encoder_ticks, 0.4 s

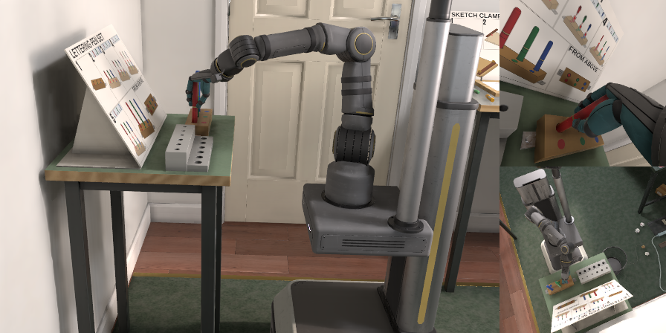R joints 104 17 123 107 -63 62 76, 488 -30 83, 19 -14 -97, 77 -60 23, 6, tips 11 31 103, 18 51 105, 3 49 105. Torso joints 267. Base. Camera 371 1404 472, -2 -93 -37, -100 1 4
3233,2238,3450,3267,1333,2752,2914,6,11,31,103,18,51,105,3,49,105,267,0,0,2048

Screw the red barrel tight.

3323,1827,3363,3046,1661,2916,3032,0,15,46,98,17,41,101,3,42,102,265,0,0,2048
